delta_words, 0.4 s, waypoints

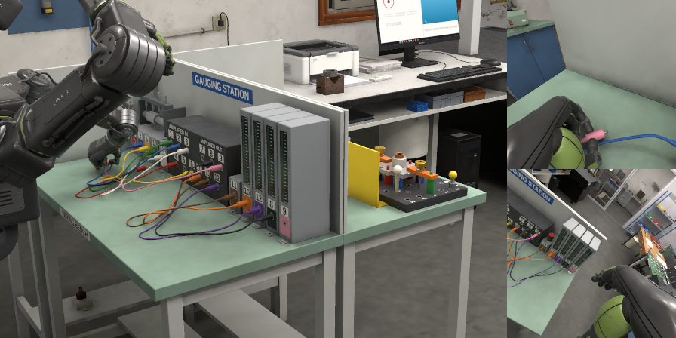R -233 270 1434, 0 100 0, 85 0 53, 96, tips 15 -12 123, 21 106 124, 4 106 125, -13 107 122, -28 104 102. L -463 698 2197, 7 86 51, 100 -2 -10, 1, tips 17 -34 107, 18 -58 109, 7 -44 65, -10 -41 58, -21 -40 53. Base. Camera 710, -1 31 95, 100 3 0

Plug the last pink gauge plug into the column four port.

R right 0t500500500 L left 3 up 20 near 2 tipaway 0 close 1t501494497i502508496m500499498r499499499l500499499 B500500500
